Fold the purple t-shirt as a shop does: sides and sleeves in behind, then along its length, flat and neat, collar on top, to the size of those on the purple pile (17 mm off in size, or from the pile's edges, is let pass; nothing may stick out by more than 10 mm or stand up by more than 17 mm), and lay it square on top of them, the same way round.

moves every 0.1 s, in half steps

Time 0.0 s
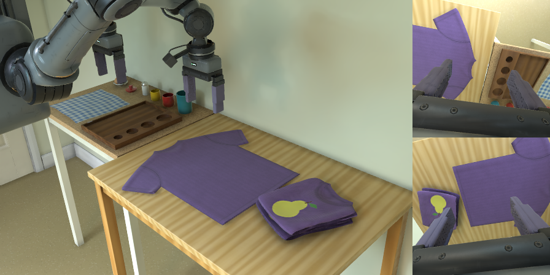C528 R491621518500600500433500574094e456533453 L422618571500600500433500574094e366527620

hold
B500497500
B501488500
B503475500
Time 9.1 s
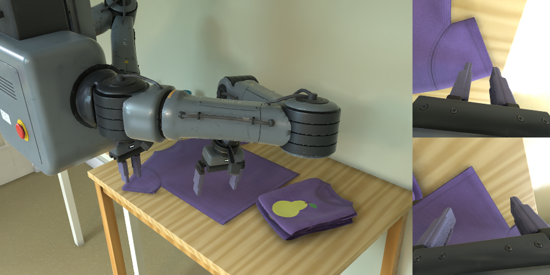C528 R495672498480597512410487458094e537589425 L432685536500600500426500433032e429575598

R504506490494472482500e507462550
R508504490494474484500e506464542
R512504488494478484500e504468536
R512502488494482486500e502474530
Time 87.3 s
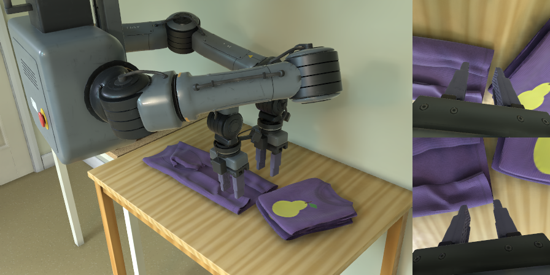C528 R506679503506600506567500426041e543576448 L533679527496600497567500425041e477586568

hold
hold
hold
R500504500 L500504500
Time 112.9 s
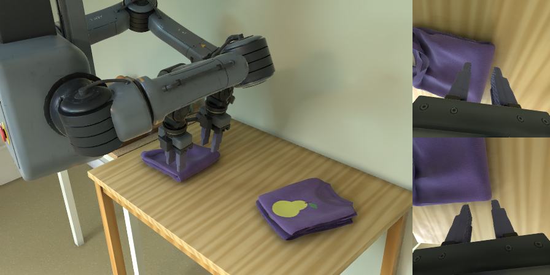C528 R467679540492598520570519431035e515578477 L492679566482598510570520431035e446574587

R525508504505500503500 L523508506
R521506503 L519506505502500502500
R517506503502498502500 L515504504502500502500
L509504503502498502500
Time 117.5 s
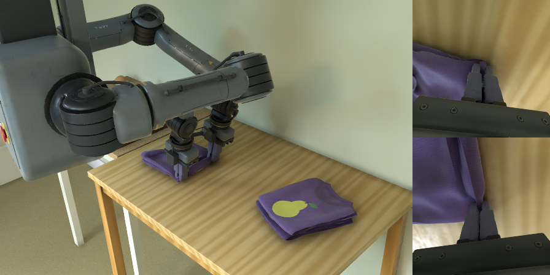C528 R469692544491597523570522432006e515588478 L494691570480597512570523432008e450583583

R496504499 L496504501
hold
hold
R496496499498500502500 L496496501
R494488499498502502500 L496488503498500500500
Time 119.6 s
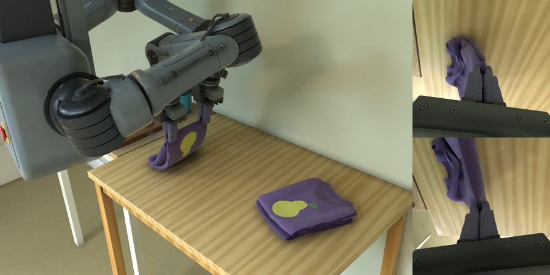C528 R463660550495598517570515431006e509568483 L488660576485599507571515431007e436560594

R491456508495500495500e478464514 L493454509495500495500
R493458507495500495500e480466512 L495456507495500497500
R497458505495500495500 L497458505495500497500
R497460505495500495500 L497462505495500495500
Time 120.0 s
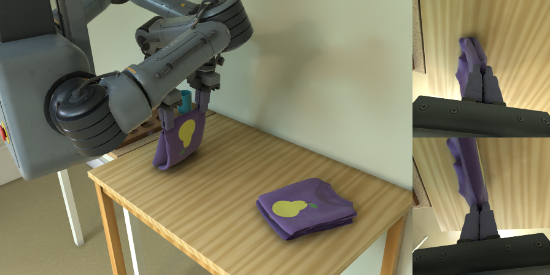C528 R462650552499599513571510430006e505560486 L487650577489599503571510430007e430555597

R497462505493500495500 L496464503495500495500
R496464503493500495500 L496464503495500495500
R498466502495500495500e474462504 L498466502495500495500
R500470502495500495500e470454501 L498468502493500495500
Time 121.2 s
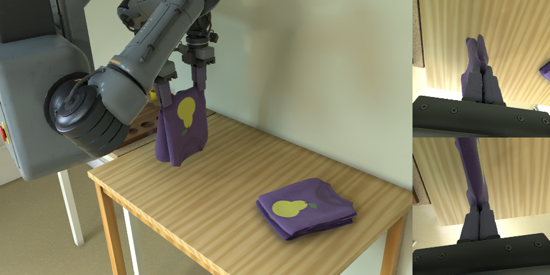C528 R462633552508600504571497430006e491541487 L486633578498600493572496430007e417545600

R502488500 L502488500498500498500
R502490500498500498500 L502490500497500496500
L502494500
L500498500500500500500
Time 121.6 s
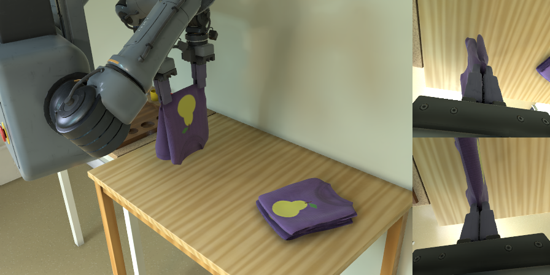C528 R462632552509600503571495430006e489540487 L487631578500600492571494430007e416545601

hold
hold
hold
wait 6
R502496498500500498500 L504498497
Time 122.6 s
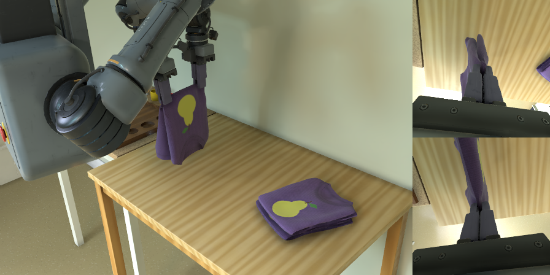C528 R462632552509600503571495430006e489540487 L487631577499600492571495430007e416544601

R505494493497498496500 L506498497500498498500
R509494490 L507496495497498496500
R510494490498496498500 L509494492497496496500
R516492489497496496500 L511492492497496496500
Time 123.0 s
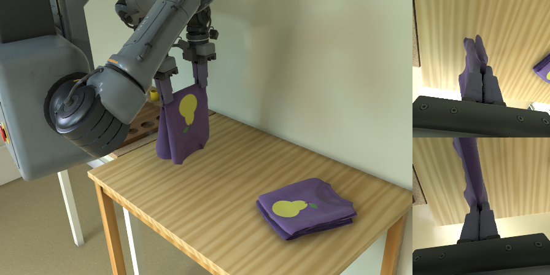C528 R464630550511599501573493432006e489539486 L488630576501600491573493432007e416545601

R518492487497496496500e492478487 L513492492497496496500
R520492484495494497500e485468482 L514490489497494496500
R523490482495492495500 L518490487495492497500
R527488479495492495500 L520490486495492495500
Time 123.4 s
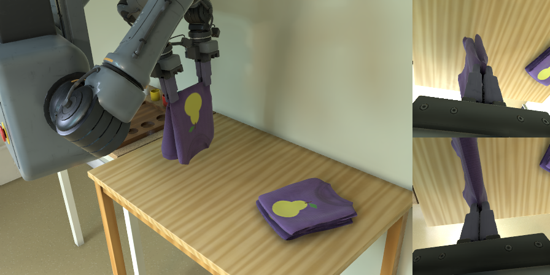C528 R468628547514599499575489435006e487534483 L491628574504599489575489435007e417545601

R531488478495490495500 L522488486495490493500
R534490476495488493500 L524490484495490493500
R538490473495488493500 L528492483495488493500
R542492471495488493500 L529492481495486493500
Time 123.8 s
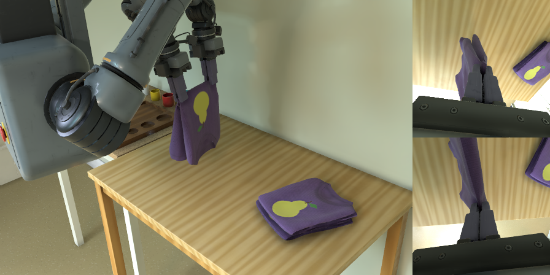C528 R476626542519598497580483442006e488531479 L497626570510598485580483442007e418546601

R546494470494486491500 L533492478494486491500
R551494467494484491500 L535494478494486489500
R555492464494484491500 L537494477494484489500
R561492463494482489500e504482467 L542492474494482489500
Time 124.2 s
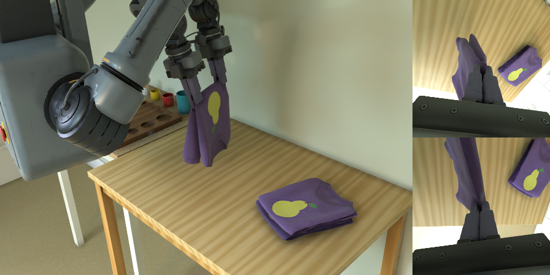C528 R487625535526597496584475453006e491528472 L504625566519597483584475452007e420548601

R565494463494480487500e504482467 L544494472494480489500
R569496462494480487500e508486464 L546496472494478489500
R572496461494480489500e511488460 L548496472494478487500
R576494461496478487500 L550496469496478487500
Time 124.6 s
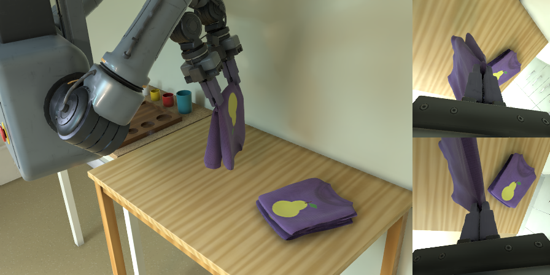C528 R502624526535594496588466467006e492525464 L514624559530594483588466467007e424551599

R576496461496476487500 L550496469496476487500
R578498460496476487500e527502455 L551498469495478485500e526504483
R579498462497478484500e528506453 L551500469497478484500
R581498464497478484500 L553498469497476484500
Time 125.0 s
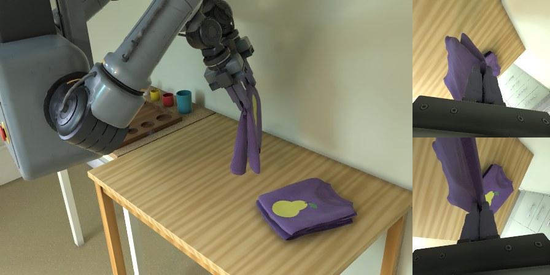C528 R519623518545589501588456484006e498525454 L526623552543589486588455483007e430552596

R583500463497476484500 L553500469497476484500
R585498465499476484500 L555500468499476484500
R585498465499476484500e532520438 L557498466499476482500
R586500467501476482500e550544426 L557498468499476482500
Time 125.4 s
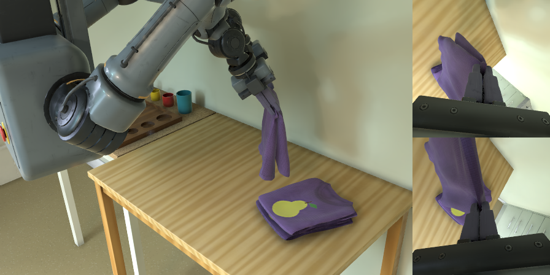C528 R538623510554583509584445500006e504527441 L538623545555583494583445500007e438555589

R584500469501478484500e557562417 L556500470501478484500
R582498472501480484500e547562417 L555500468503478483500
R580500472503480483500e537564419 L556500470504480485500
R575500475504480485500e531568420 L552500473502482487500
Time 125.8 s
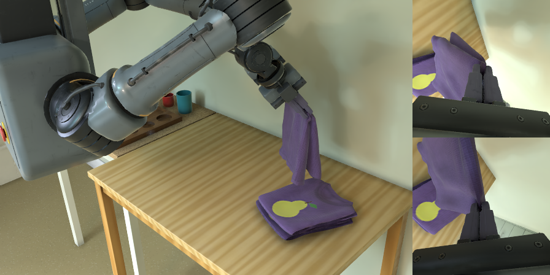C528 R556623503562576519575436513006e514541423 L550623538565576505575435512007e446557578

R571500478502482487500e522564427 L550500473502482487500
R566500481502484487500e515562435 L549500475504484487500
R562500481504486489500e508556442 L545500476504488487500
R556502482505488491500 L541502479502488489500
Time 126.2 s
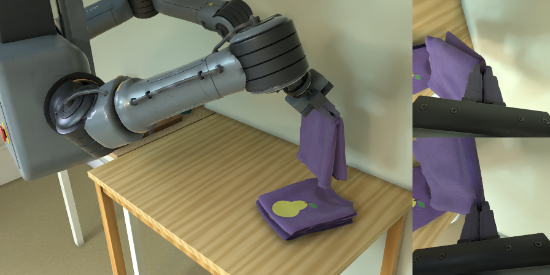C528 R571623499565570528568429520006e518554408 L561623533570570514567429519007e453560566

R552502485503490491500 L539504481503488491500
R548504486503490491500 L538504483503490491500
R545506488503490493500e501534471 L536504486503492493500
R541506489503492493500e502536473 L532506486501494494500
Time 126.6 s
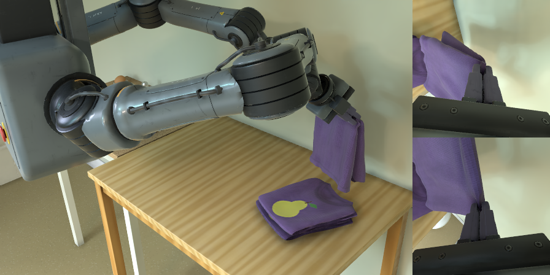C528 R582624495567566534562425524006e518561401 L569624529572566521562425523007e458564554

R537504490503494493500e501528480 L530506487501494494500
R531504491503494495500 L525504490503494495500
R527504493501494496500 L523504490501494496500
R525504494 L519504493501496496500
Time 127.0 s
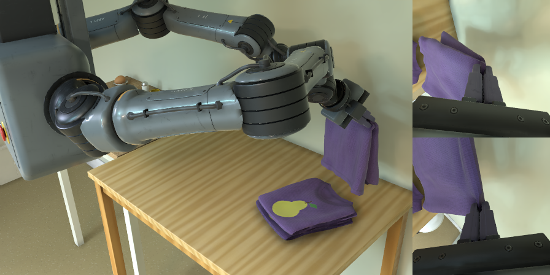C528 R589625493568563538558422525006e517565397 L575626526574563525558423525007e461568546

R519502495502498498500 L517502493501498496500
R515502495502498498500 L515500491501498496500e505522483
R511502496502498498500 L509502494e505528495
L504502499500498500500e506522499
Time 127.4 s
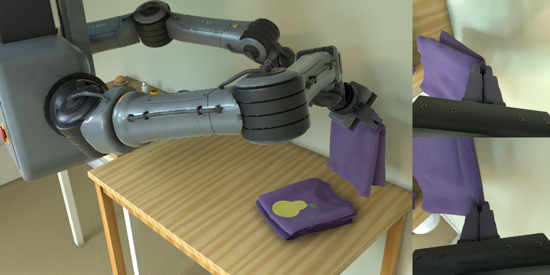C528 R592626492568562540556421525006e517567397 L578626525575561526556421525007e462573542

R502500500
hold
R500502500
hold
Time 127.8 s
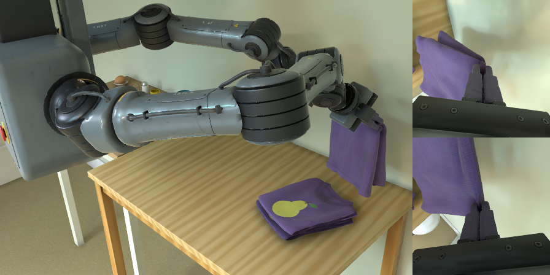C528 R593626492568561540556421525006e517567396 L578626525574561527556421525007e462574542

hold
hold
hold
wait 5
R507506503501498496500 L507506503502500498500
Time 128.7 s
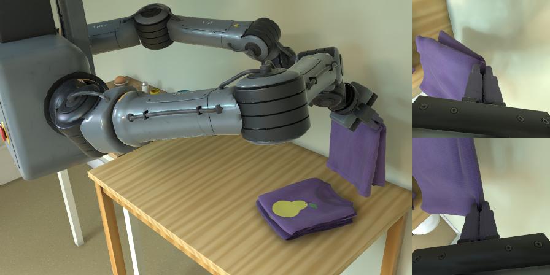C528 R593626493568561540556421525006e517567396 L578626525574561527556421525007e462574542

R511514506503498493500 L511510504503500493500
R513516506503500493500 L511514504503500491500
R513514506503500493500 L512516508503500493500
R511516506503500493500 L513516506503500493500
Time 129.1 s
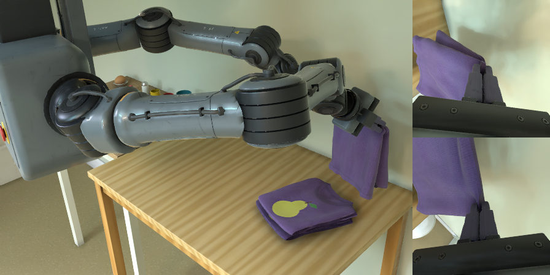C528 R595629494571558541553418524006e518569397 L581629526577557528552418524007e462577542

R509518505503500493500 L511518504503500493500
R507520503 L507520503e501522506
R504522501502500498500 L502520502502500498500
R500522500 L500522502
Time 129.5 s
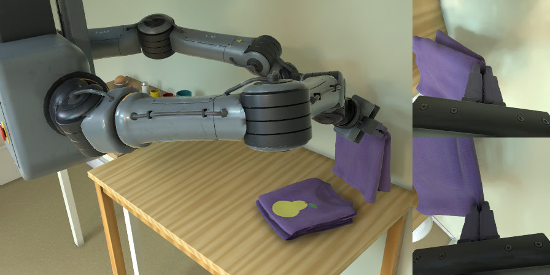C528 R597633495572555542550416522006e519571398 L582633527579555529550416522007e463581543

R498526498 L500524500
R498524498 L500526498
R500522500 L498522498
R496516499 L496516499e500514510
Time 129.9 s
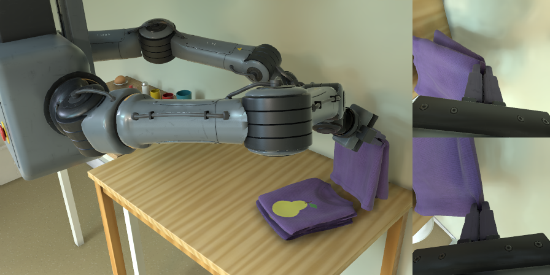C528 R597639494572555542550416522006e520573398 L582639527579554529550416522007e463584543

R491510497 L491510497e499512516
R483506493498500502500 L483506493498500500500e499502520
R476504488e491496485 L476504488498500502500e497494521
R467502485499500504500 L467502485499500504500e498492523
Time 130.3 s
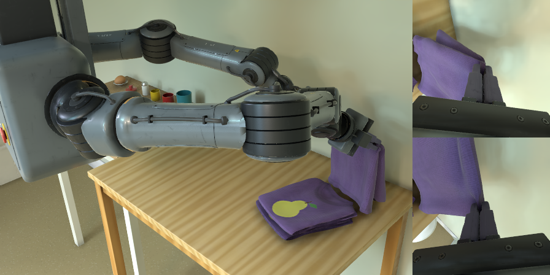C528 R593640493572556542551417523006e519574396 L578640525578555529551417522007e462585547

R465502484497500505500 L465502484497500505500
R465506484497500505500 L465506486497500505500
R467504485499500504500e490518475 L467506485499498504500
R471506485499500504500 L471506487499498504500
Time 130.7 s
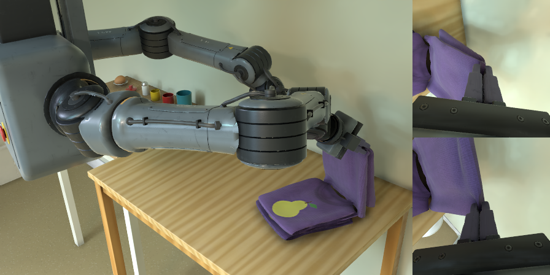C528 R585641490570559541554419524006e516575391 L571641522576558528553419524007e462584551

R471508487497500505500 L471508487499500506500
R472508489497500505500 L472510489499500504500
R474510488499500504500 L474510488497500505500
R474512488499500504500 L474512488
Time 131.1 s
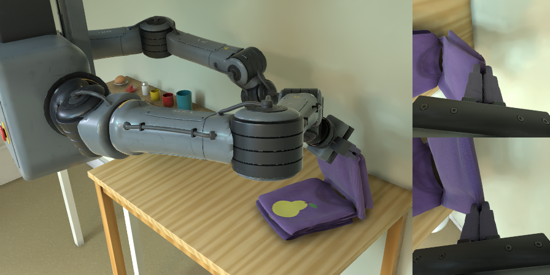C528 R579643487568562540556421525006e514577388 L565643519574561527556421525007e461584553

R476512488 L476510488499500504500
R476510490498500502500 L476510490499500504500
R480508489499500504500 L480510491
R489504494 L489506496498500502500
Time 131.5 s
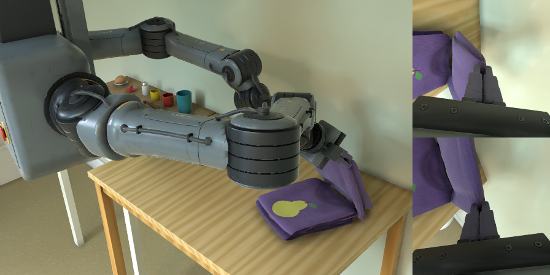C528 R574645484566564539558423526006e513578385 L559645517573563526558423526007e461585555

R498502498 L496502499
hold
hold
hold
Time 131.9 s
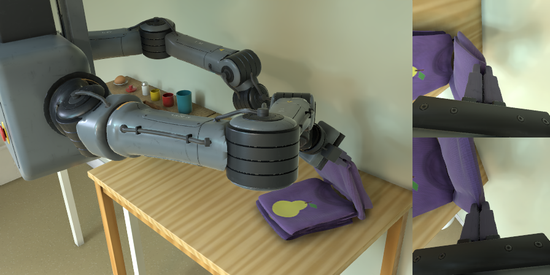C528 R573646484566564539559423526006e513578385 L559646517572564526559423526007e461585555

hold
hold
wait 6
R493504497 L493504497500498500500
R487508494498498500500 L489508494
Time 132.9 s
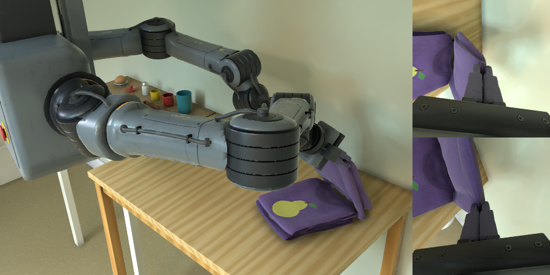C528 R573646484566564539559423526006e512578385 L558646516572564526559423526007e461586555

R482512491498498502500 L484510491498498502500
R482514491498500502500 L483512493
R480514491498500502500 L480514491498500502500
R478516492498500502500 L478518492
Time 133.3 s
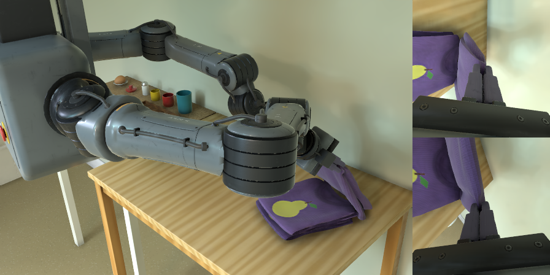C528 R569649482565565539560425527006e511579383 L555649514571565526560425527007e461587555

R478518490498500502500 L478520490499500504500
R478520490498500502500 L478520490
R476522490499500504500 L478520488498500502500
R476524490 L474524490499500504500
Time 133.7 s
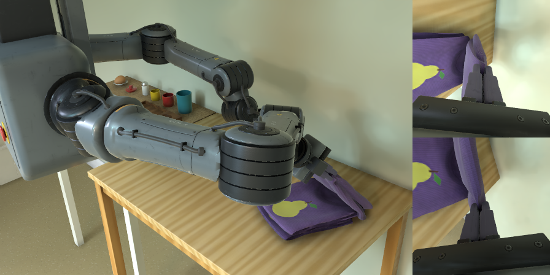C528 R564653480563567538561426528006e510581381 L550653512570567525561426528007e461590556

R476524488498500502500 L474526490499500504500
R476526488499500504500 L476526488498500502500e500510500
R476528488499500504500 L478528490498500502500e500508498
R476530490498500502500 L478530490499500504500
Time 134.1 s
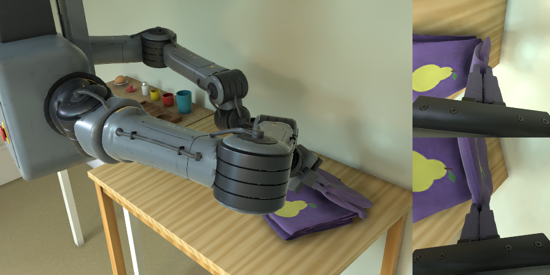C528 R559659477562569538563428529005e508583379 L544659510568569524563428529007e461592556

R478530490498500502500 L476530490499500504500
R478530490499500504500 L478528490499500504500
R480528489 L478528490499500504500
R480528491498500502500e495516493 L478528490
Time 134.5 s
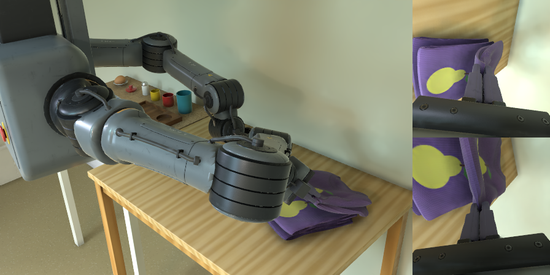C528 R554665475560571537565430529005e507585377 L539665508566571524565430529007e461596555

R480526491499500504500e491520493 L480528491498500502500
R480526491e495510493 L483526493498500502500
R484522491498500502500e497504496 L485522493498498502500
R486518492e495508497 L485520493498500502500
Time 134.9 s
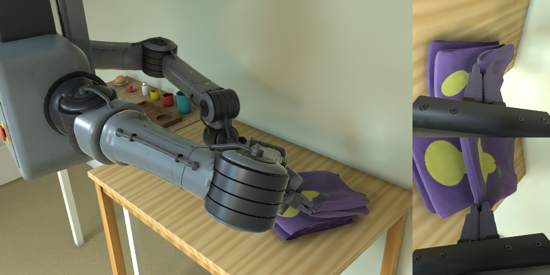C528 R550671473559572536566431530005e506588376 L535671506565572523566431530007e460599555

R487520494498500502500e498510498 L487520494499500504500
R487518496e500506498 L487518496
R489516496498498502500 L489514496498500502500
R491514493 L491512495
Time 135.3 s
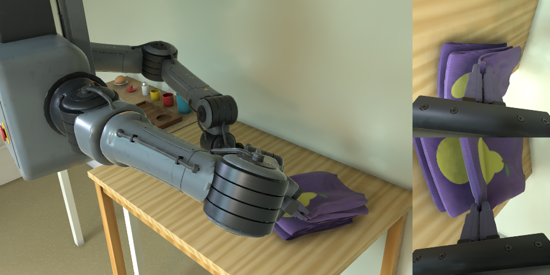C528 R547675472558574536567433531005e506590376 L533675504563574522568433530007e460601554

L494508499
R498502498
hold
hold
hold
